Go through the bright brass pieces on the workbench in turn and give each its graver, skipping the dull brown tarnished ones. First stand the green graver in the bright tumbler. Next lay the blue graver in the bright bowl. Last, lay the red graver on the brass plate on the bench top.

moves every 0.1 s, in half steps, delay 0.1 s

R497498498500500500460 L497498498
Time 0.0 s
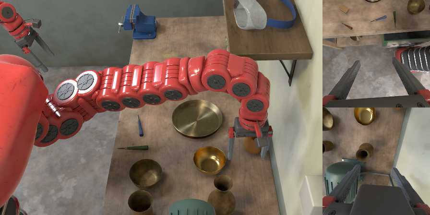C545 R543716409500600500600500500080e496649420 L377715528539592497495499400080e322670493

R506508499504504498460e502512497
R517528499508510495460e507532488
R531558503511520493462e515550479 L499498497
R546586509515528491500e521572473
R550602526517534492500e520572482 Le501498503
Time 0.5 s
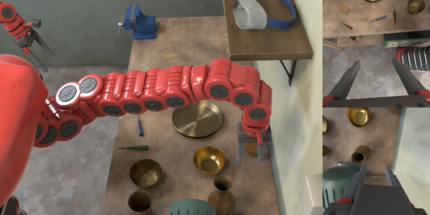C545 R547722410502600504600498492040e497653418 L377715528539592497495499400080e323670493

R545604544516538493500e519578495
R530598570513540498500e517564515 Le501500503
R514592588510540504500
R501582602509540505500
R490574604509540508500
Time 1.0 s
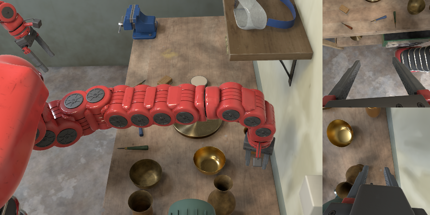C545 R555745424506599512593499464038e502668417 L378715528539592498495499400080e322669493

R478568608508538510500
R466564608507538511500
R455556611505536510500
R447548608505538510500
R434542607506536513500
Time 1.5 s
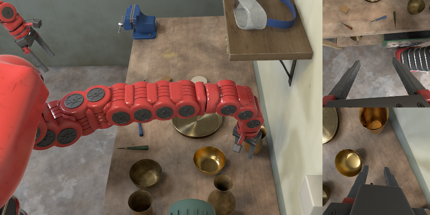C545 R549760448502599516578509438038e501676430 L378715528539592498495499400080e322669493

R427538603505536515500
R415534596503536518500
R411526591502536520500e466508566
R400522586501536522500e449522572
R395518579499534525500e436540573
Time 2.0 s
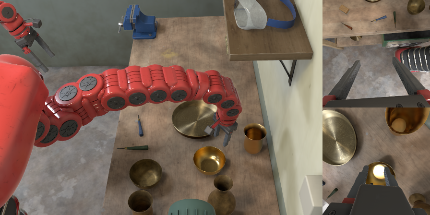C545 R532768471493598519556519419038e496675445 L378715528539592497495499400080e322669493

R386520566497532528500e443530561
R380524553494532532500
R377528540492530533500
R377532528491528534500
R378532519490526536500
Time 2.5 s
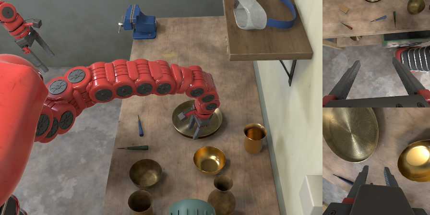C545 R507775484477595519529525408038e485679457 L378715528539592497495499400080e323669493

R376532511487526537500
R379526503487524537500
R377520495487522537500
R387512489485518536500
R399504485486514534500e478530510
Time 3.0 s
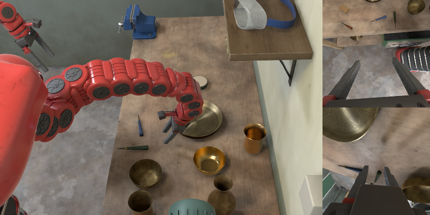C545 R479782486455588516504520402038e481683460 L378715528539592497495499400080e323669493

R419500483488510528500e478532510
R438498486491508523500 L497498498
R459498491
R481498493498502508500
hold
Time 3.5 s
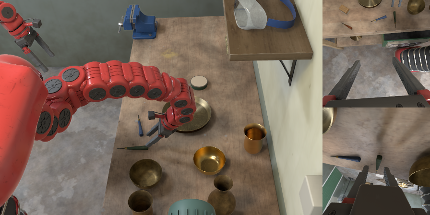C545 R465782484441580514494513401038e478688461 L377715528539592497495499400080e323669493

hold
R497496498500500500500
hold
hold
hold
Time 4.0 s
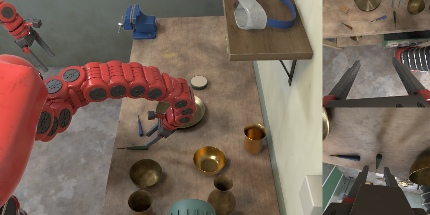C545 R464782484440579513494512401038e478688461 L377715528539592497495499400080e323669493

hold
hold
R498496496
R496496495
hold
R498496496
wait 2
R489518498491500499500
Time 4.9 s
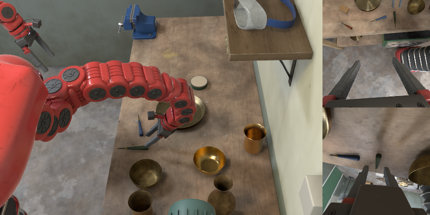C545 R464782483440579513494512401038e478688461 L377715528539592497495499400080e323669493

R481538500484502499500
R477552502481502500500
R481550505486502501500
R487538502490500501500
R489526498
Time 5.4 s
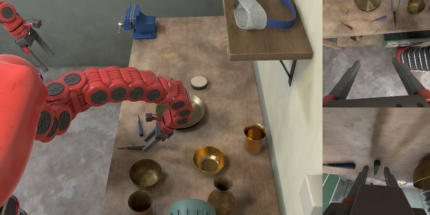C545 R461791484440580505493501400038e475696466 L377715528539592497495499400080e323669493

R494512499498500499500
hold
hold
hold
hold
R499498497500500500462
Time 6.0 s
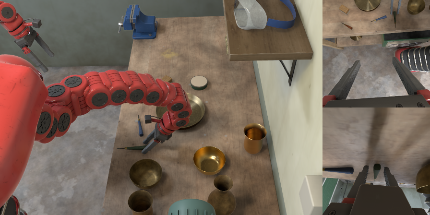C545 R460794484440580504493500400038e473700468 L377715528539592497495499400080e323669493

hold
hold
hold
hold
hold
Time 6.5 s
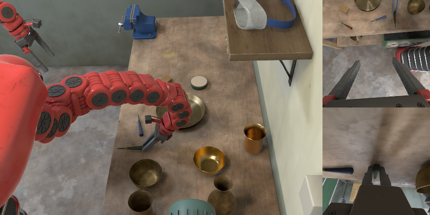C545 R460794484440580504494500400016e474700468 L377715528539592497495499400080e323669493

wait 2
R503474499
R510452499499500497500
R536432506501498491500
R565424509501496484500
R594428511499494478500
R609438510498494473500
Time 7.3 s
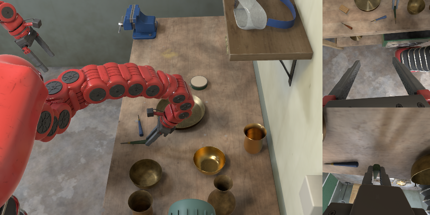C545 R466784485444583504494501400016e475690467 L377715528539592497495499400080e323669493

R616446513500494469500
R618448514501494468500
R619450512499494467500e524474507
R620450508499494467500e527478505
R621450509500494465500e531474500
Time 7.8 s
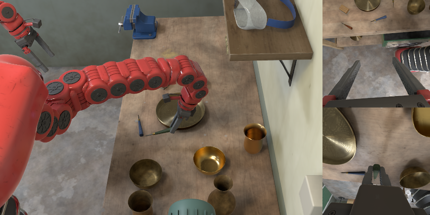C545 R492772488463593501499501400016e477684469 L378715528539592497495499400080e323669493

R622448504501494463500e528480496 Le501508506
R619444505501494463500e523488498
R620442503502492462500e522494495
R619442501504492460500e517498487
R620438496505492458500
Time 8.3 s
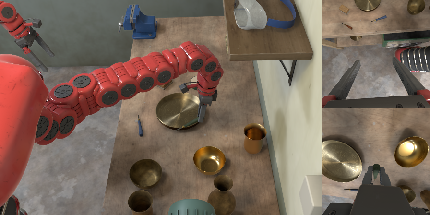C545 R519760490489599500504501400016e483679468 L377715528539592497495499400080e323670493

R616436494505494458500
R612434489504494455500
R609434487505492454500
R605436482505492454500
R603440474505492454500
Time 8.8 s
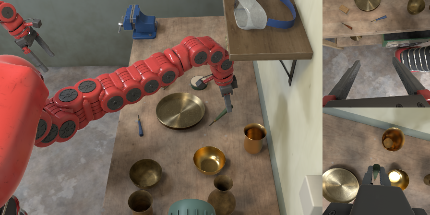C545 R545747489521598503510501401016e486678465 L377715528539592497495499400080e323670493

R598448466506494456500
R591460462506494459500
R581472463504494463500
R563488466503496472500
R545498473502496478500
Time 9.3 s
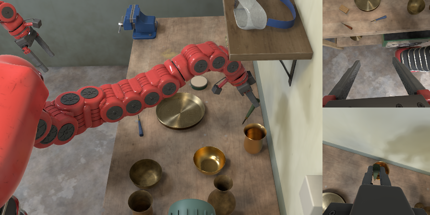C545 R567737482550586509515501401016e487685458 L378715528539592497495499400080e323670493

R524500484
hold
hold
hold
R495518497
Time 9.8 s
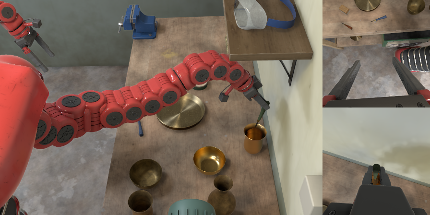C545 R574737479558581510517500401016e488689455 L377715528539592497495499400080e323670493

R495540497
R493570496
R493588496e495558492
R491598495501500498500e493564493
R495594497e495554497
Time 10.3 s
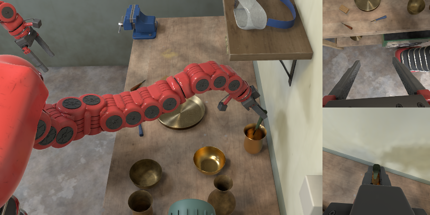C545 R573750479557581510517500401016e487695454 L378715528539592497495499400080e323670493

R492580498
R495562497
R495542497
R497522498
R497508498
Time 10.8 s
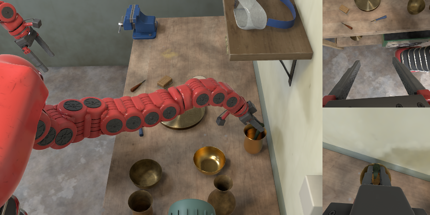C545 R572766479558581510517500401016e486704454 L377715528539592497495499400080e323670493

hold
hold
hold
R498496496500500500516
hold
hold
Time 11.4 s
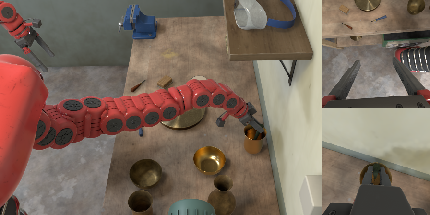C545 R572767479558581510517500401016e486704454 L377715528539592497495499400080e323670493

hold
hold
hold
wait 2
R492474498500500500506
R480450497
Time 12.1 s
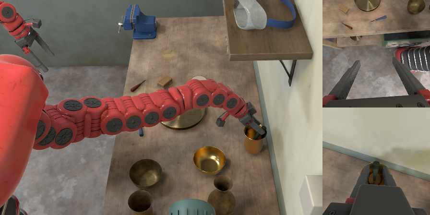C545 R572767479558581510517500401032e486704454 L377715528539592497495499400080e323670493

R456428506494490501500e471508494
R434422520492478502500
R411442537486466503500
R401470547485460505500
R393502552482458506500
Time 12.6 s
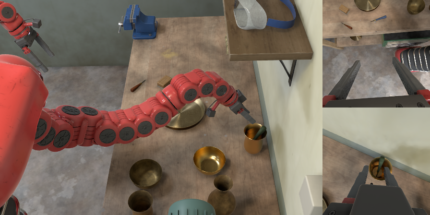C545 R560754483556582513531495405038e480708450 L377715528539592497495499400080e323670493

R390516552484456507500
R387526550484454507500
R385530549484454507500
R381536544484454507500
R380534546487454506500
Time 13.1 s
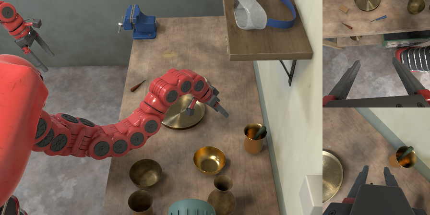C545 R536758494547586520560485422038e470717449 L377715528539592497495499400080e323670493

R376536541487454506500
R374534540487454506500
R373534535487454506500
R371534534488454509500
R371532531489454507500
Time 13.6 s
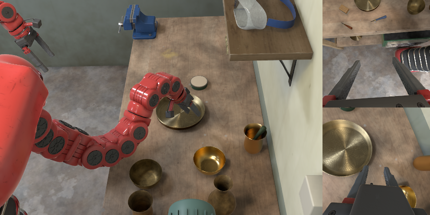C545 R509767503536590525584481449038e459725449 L377715528539592497495499400080e323670493

R371532526489454507500
R370532521488454509500
R372528517488454509500e462516505
R371530512488454509500e474508496
R373532504487454510500e487502487
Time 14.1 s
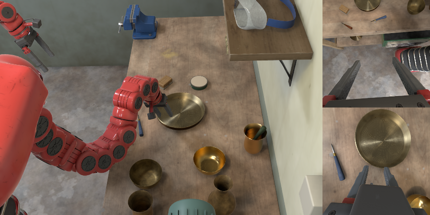C545 R481774508522594527597482482038e449731450 L377715528539592497495499400080e323670493

R383530499488458512500e497496486
R398528494488464512500e502492489
R421524491490472508500e504490490
R442518490493480507500e504492493
R466510493497488505500e504494498
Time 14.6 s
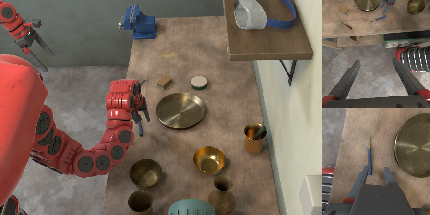C545 R458781508509597523599488511038e447730446 L377715528539592497495499400080e323670493

hold
hold
hold
hold
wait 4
R499520502499500506500e507500504
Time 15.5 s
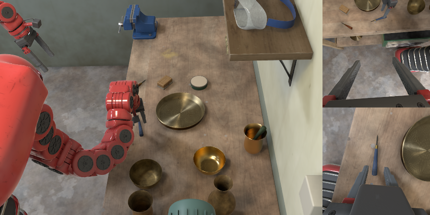C545 R456782508506597522598490515038e448730445 L377715528539592497495499400080e323670493

R500542504497498512500e511504505
R500556504498500515500e513506506
R501552503499500513500e509506505
R500538500e503504502
R500524500
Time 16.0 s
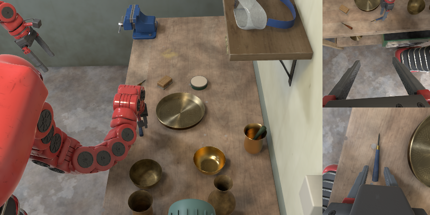C545 R456792509498598520599499516038e450731446 L377715528539592497495499400080e323670493

hold
hold
R498498499500500500500
hold
hold
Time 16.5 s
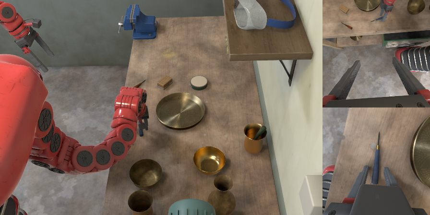C545 R456794509497598520599500516038e450731446 L377715528539592497495499400080e323670493

R499498497500500500462
hold
hold
hold
hold
hold
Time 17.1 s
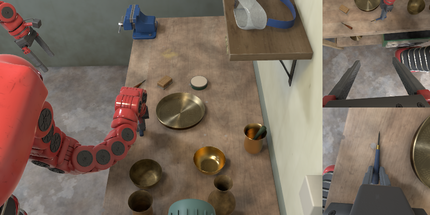C545 R456794509497598520599500516015e450731446 L377715528539592497495499400080e323670493

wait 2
R499476497
R508454495503502499500
R536440487512512496500
R570442475519522493500
R593454463524530491500
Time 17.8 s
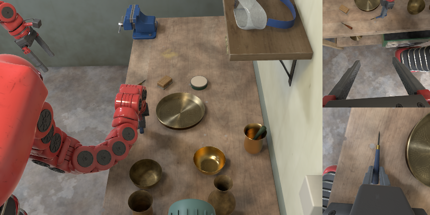C545 R458788508498597522599498514014e452729444 L377715528539592497495499400080e323670493

R603462455524534491500
R604470449524536491500
R601472447524536491500
R599472441522536490500
R597472438522536490500
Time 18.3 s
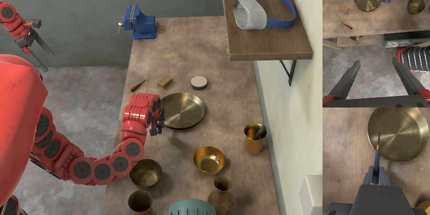C545 R480780499512592538599492487014e458727426 L377715528539592497495499400080e323670493

R595470434521536492500e502506428
R594468431521538492500e499510433
R592468423520538494500
R589472416519538495500
R584478409518538497500
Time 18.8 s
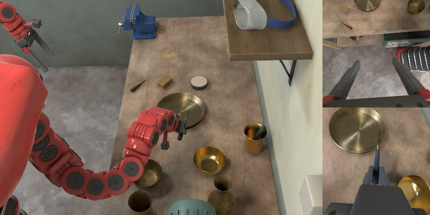C545 R501774485530584546591491459014e459727409 L377715528539592497495499400080e323670493

R578486404516538501500
R563500405512536503500
R552508412510530504500
R538512430507524504500
R525512447505516503500
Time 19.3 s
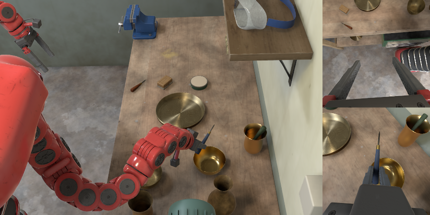C545 R518772465542579546576497435014e458728396 L377715528539592497495499400080e323670493

R512506470502510501500
hold
hold
hold
R498498499
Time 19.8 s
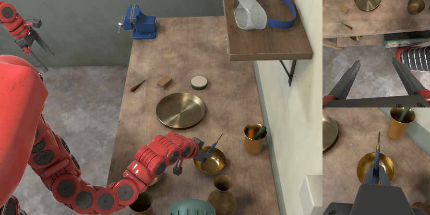C545 R522774458544578544570500429014e457729393 L377715528539592497495499400080e323670493

hold
R498506499
R500520500
R501538503
R504556505
R505562503500500500500
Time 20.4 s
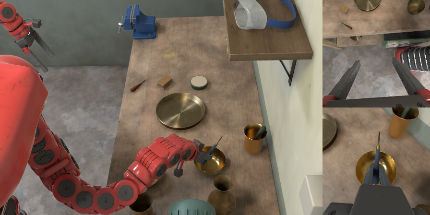C545 R522779459544578544571500429014e456730394 L377715528539592497495499400080e323670493

R502556501
R502538501500500500500
R500522500
R498510499
hold
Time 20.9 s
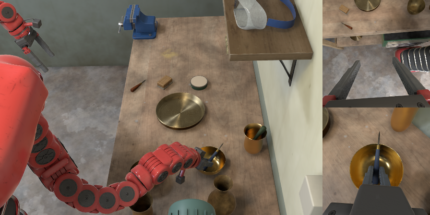C545 R523789459544579544571500429014e455736396 L377715528539592497495499400080e323670493

R498498499
hold
hold
R498498499500500500518
hold
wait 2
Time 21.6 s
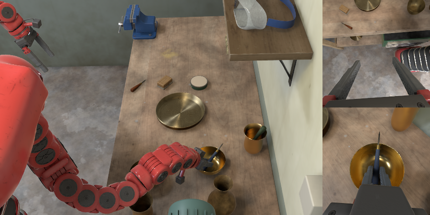C545 R523790459544579544571500429024e455737397 L377715528539592497495499400080e323670493

R499496497
hold
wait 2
R493474493500500500506
R487450494
R474424515
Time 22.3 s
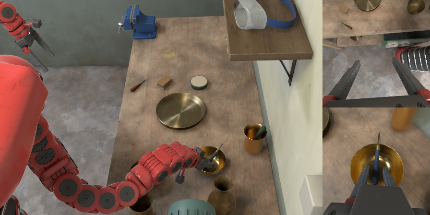C545 R523788459544579544571500429038e455736396 L378715528539592497495499400080e323670493

R465414542
R456420579502498501500
R456438602501496503500e520474566
R454460617e519484587
R452470621501494503500
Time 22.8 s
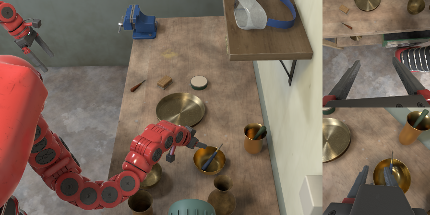C545 R515772473543579544571500430038e457729401 L377715528539592497495499400080e323670493

R448482623502494504500
R446488622
R442496621502496504500
R439504618500498504500
R434510615500498504500
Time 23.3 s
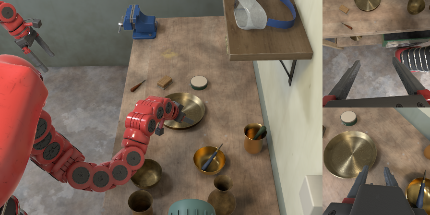C545 R504770501539580546574503433038e458729422 L377715528539592498495499400080e323670493

R432512615501498503500
R428510613501496503500
R427510610
R425510607
R419512605502498501500
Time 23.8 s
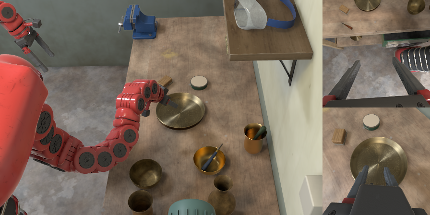C545 R489773527536581547575505434038e451730446 L377715528539592498495499400080e323670493

R416512603
R414508602502496501500
R410510597
R406508595
R404508591504498498500
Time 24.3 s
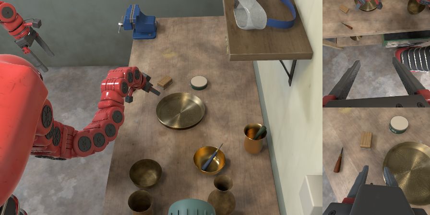C545 R470777550534581548576506436038e437730467 L377715528539592498495499400080e323670493

R403510586504496498500
R407514574
R418512565504496498500
R434514546
R452512532
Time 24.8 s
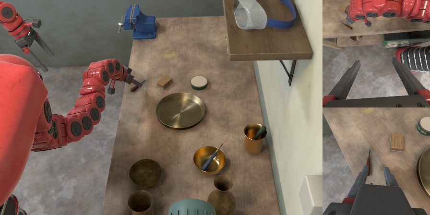C545 R449780568533580550578506438038e419728483 L377715528539592497495499400080e323670493

R472504518
hold
hold
hold
hold
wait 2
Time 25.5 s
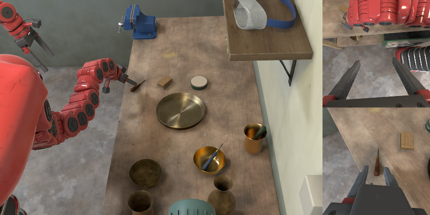C545 R445782571534580550578506438038e414727487 L377715528539592497495499400080e323670493

R502498497
hold
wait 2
R506518506498500496500
R512540515494500494500
R513552517494500491500
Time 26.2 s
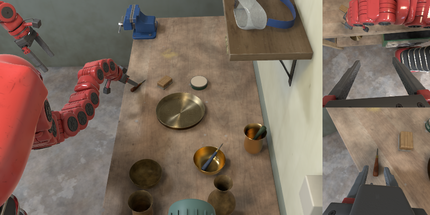C545 R446784571534580550578505438038e414727487 L377715528539592498495499400080e323670493

R508548514
R503536507498498496500
R499524502
hold
R497502498
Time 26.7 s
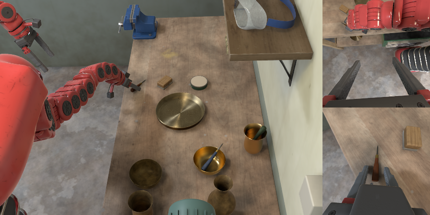C545 R448793575537580547578501438038e409721496 L377715528539592497495499400080e323670493

R499500494498500499500
hold
hold
hold
hold
R500494496
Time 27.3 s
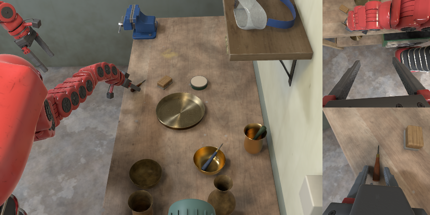C545 R447794575537580547579500438038e408720498 L377715528539592497495499400080e323670493

R500494496500500500462
hold
hold
hold
hold
hold
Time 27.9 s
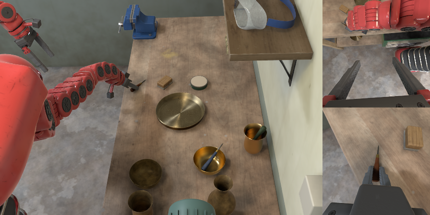C545 R448794575537580547579500438015e409719498 L377715528539592497495499400080e323670493

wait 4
R497494493
hold
R497494493
hold
hold
hold
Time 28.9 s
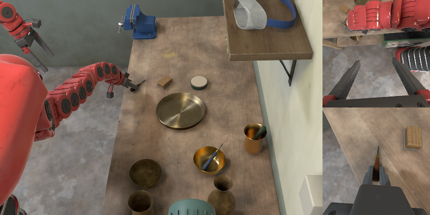C545 R447793574537580547579500438015e408720497 L377715528539592497495499400080e323670493

R501476494500502500500
R506454490e501496487
R528432473501504498500e513496471
R554424454501506498500e539498456
R576432434501510498500
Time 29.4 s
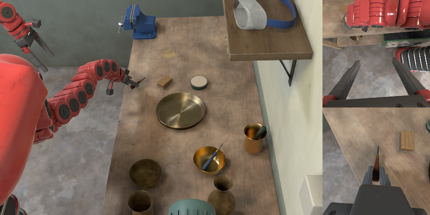C545 R450786572538580547578500437015e409721494 L377715528539592497495499400080e323670493

R587452420501510498500
R590474410501512498500
R589488405502512501500 L499498497
R585498400501512503500
R582504398501512503500
